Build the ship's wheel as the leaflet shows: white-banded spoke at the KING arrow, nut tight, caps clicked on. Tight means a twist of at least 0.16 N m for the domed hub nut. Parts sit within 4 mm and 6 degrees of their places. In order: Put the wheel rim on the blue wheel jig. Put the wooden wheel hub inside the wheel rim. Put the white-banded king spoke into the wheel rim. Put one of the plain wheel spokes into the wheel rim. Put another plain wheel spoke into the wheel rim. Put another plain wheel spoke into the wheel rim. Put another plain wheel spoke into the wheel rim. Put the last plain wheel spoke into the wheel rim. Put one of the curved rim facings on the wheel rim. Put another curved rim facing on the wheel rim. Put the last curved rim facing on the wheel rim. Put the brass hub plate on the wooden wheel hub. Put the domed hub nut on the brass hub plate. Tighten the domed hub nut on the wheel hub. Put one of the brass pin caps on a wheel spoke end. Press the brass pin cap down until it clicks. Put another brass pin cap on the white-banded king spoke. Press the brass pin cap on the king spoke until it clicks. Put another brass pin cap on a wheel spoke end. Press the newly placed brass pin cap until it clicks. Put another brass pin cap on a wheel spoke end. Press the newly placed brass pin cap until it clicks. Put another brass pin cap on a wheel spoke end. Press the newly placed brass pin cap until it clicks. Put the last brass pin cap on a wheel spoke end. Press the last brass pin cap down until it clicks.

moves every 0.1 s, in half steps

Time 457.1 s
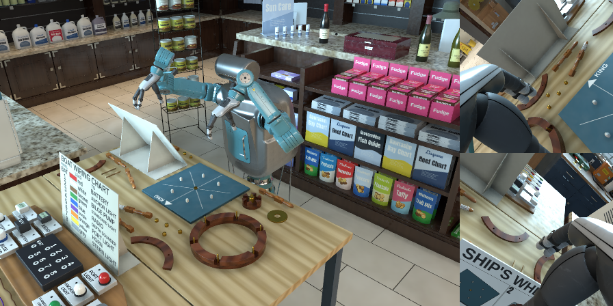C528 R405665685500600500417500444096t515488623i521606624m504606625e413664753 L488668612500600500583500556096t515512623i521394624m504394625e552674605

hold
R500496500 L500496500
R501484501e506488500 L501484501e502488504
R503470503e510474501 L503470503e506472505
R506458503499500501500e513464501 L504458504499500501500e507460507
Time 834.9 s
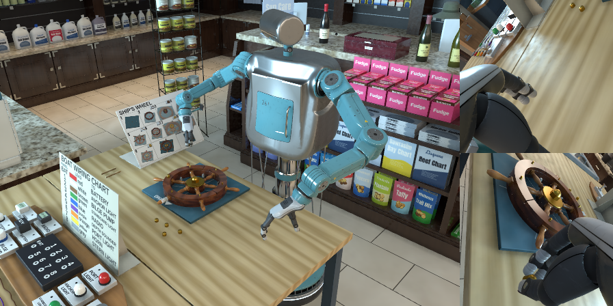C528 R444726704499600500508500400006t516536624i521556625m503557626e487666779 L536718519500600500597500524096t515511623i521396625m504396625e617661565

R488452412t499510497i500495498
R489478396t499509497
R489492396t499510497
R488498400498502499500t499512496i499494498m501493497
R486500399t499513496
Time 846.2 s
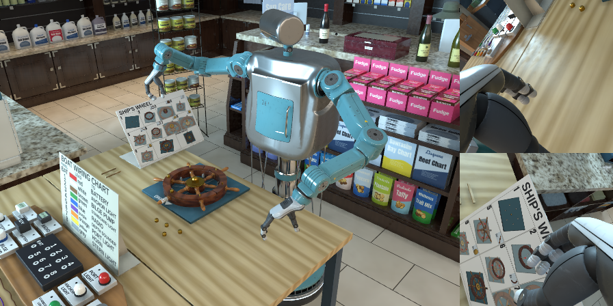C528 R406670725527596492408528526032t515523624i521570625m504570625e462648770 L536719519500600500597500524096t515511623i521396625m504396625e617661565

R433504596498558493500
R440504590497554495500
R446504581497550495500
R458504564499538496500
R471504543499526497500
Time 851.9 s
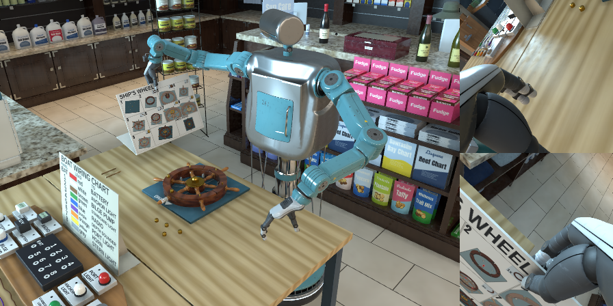C528 R403664737525594475433535566000t515541623i521553625m503552625e462640771 L536719519500600500597500524096t515511623i521396625m504396625e617661565

R492498487500480500500
R489498482500472500500
R487498481500470500500t504536480
R487498481500468500500
R485498481500468500500
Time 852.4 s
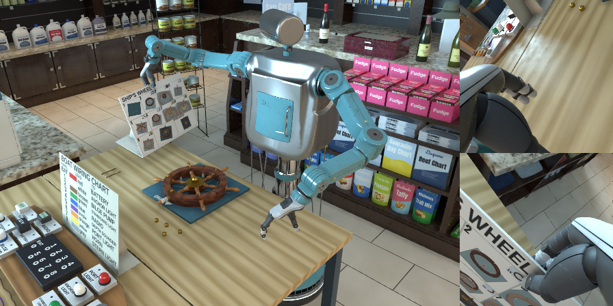C528 R400664733530594483419535548000t515541624i521553625m503552625e460638770 L536719519500600500597500524096t515511623i521396625m504396625e617661565

R486500479498470499500
R488500479498470499500
R487498481500468500500
R487498481500468500500
R488498479500470500500
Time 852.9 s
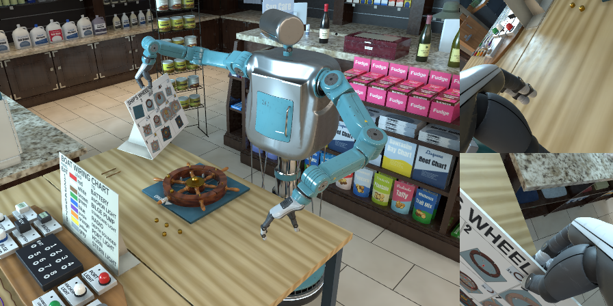C528 R397664728534594492409535523000t515541624i521553625m503552625e458633768 L536719519500600500597500524096t515511623i521396625m504396625e617661565

R488498479500470500500
R487498481498470499500
R487498481498468499500
R487498481500468500500
R488498479500470500500
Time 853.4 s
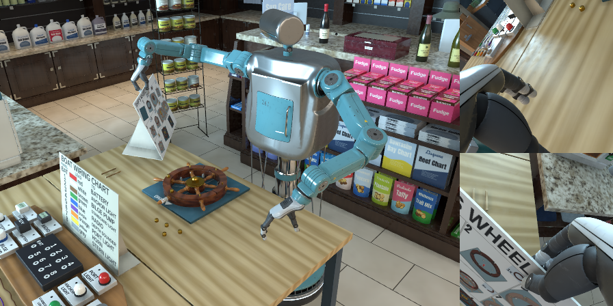C528 R394664723536593502407536496000t515541624i521553625m503552625e456629765 L536719519500600500597500524096t515511623i521396625m504396625e617661565

R488496479500470500500t503535480i498476486
R488498479500468500500
R488498479497468501500
R488498479497470501500
R489498482500470500500
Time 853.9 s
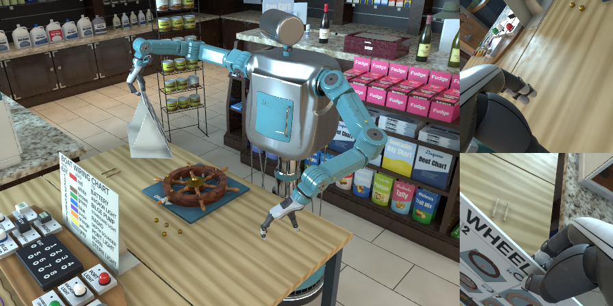C528 R390664718533594511411535470000t515541624i521552624m503552625e453623761 L536719519500600500597500524096t515511623i521396625m504396625e617661565

R490498480500470500500
R488500479500468500500
R487504481500468500500e486492477
R490508480500470500500
R490514480500470500500
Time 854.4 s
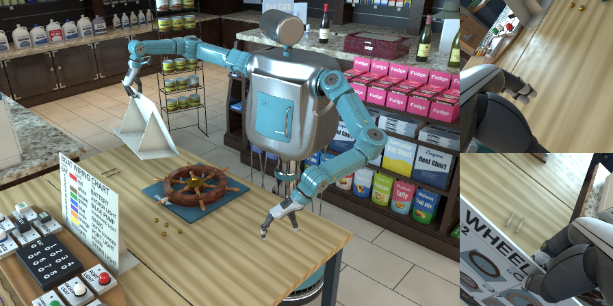C528 R387665713529594520424535446000t515541624i521552624m503552625e450620756 L536719519500600500597500524096t515511623i521396625m504396625e617661565

R490522484500474500500
R493532489500480500500
R496536494
R499538497500496500500
R501540498
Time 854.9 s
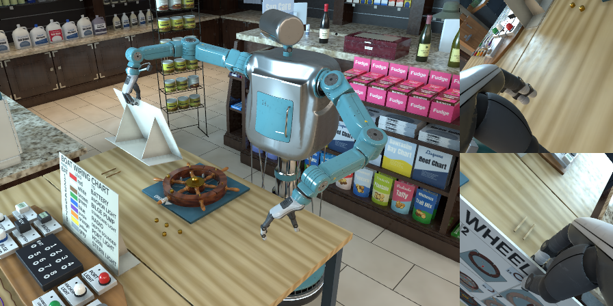C528 R385674710525594525433535435000t515541624i521552624m503552625e448620753 L536719519500600500597500524096t515511623i521396625m504396625e617661565

R501538498
R497534497
R494530494
R487524487e490492478
R483518482e486484466
